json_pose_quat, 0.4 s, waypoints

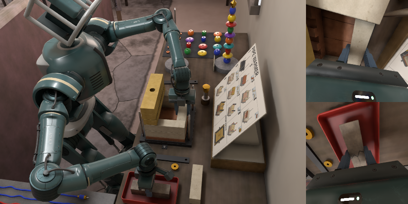R 380 -344 18, 0 0 -100, 0 -100 0, 39. L 462 12 74, 1 -1 -100, 100 1 1, 39. Base. Camera 572 -861 955, -20 71 -68, 98 19 -9
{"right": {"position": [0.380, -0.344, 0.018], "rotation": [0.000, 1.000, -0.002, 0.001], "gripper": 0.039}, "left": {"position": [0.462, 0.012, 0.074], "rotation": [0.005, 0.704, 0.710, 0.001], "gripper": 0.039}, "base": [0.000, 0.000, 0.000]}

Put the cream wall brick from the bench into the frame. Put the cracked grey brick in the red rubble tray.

{"right": {"position": [0.380, -0.344, 0.016], "rotation": [-0.002, 1.000, -0.002, 0.002], "gripper": 0.025}, "left": {"position": [0.463, 0.013, 0.054], "rotation": [0.003, 0.704, 0.710, 0.004], "gripper": 0.025}}
